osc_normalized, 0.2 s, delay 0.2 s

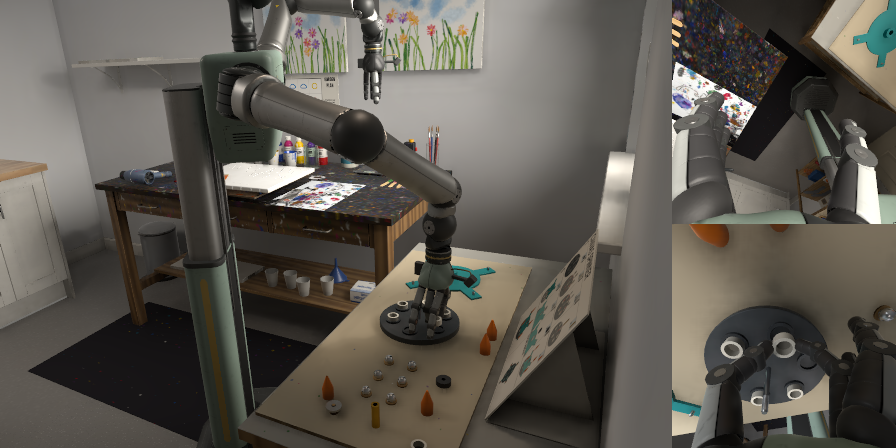R 495 -360 861, -3 -4 -100, -60 -80 5, 22, tips 0 -21 145, 23 78 145, 0 19 146, -23 78 145. L 426 388 1310, 0 0 -100, 0 -100 0, 126, tips 0 76 145, 23 -74 147, 0 -74 147, -23 -74 147. Base. Camera 267 -1434 1491, 0 94 -33, 100 -2 -5

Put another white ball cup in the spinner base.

[0.000, 0.000, 0.000, 0.000, 0.000, 0.000, 0.88, 0.000, 0.000, 0.000, 0.000, 0.000, 0.000, 0.000, 0.000, 0.000, 0.000, 0.000, 0.000, 0.000, 0.000, 0.000, 0.000, 0.000, 0.000, -1.00, 0.000, 0.000, 0.000, 0.000, 0.000, 0.000, 0.000, 0.000, 0.000, 0.000, 0.000, 0.000, 0.000, 0.000, 0.000]
